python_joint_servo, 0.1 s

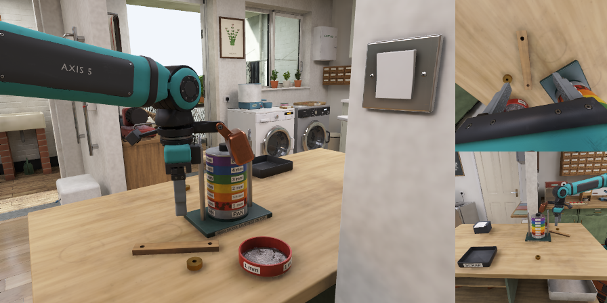R joints 1 6 93 0 81 42, 722 -17 106, 0 0 -100, 69 73 0, 85. Base. Camera 324 -435 342, 78 58 -23, 59 -81 -2
arm.servo_j([0.026, 0.110, 1.622, 0.001, 1.408, 0.733])
arm.gripper.move(0.085)
base.move(0.000, 0.000, 0.000)

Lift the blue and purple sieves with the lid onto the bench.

arm.servo_j([0.024, 0.160, 1.419, 0.001, 1.562, 0.517])
arm.gripper.move(0.110)
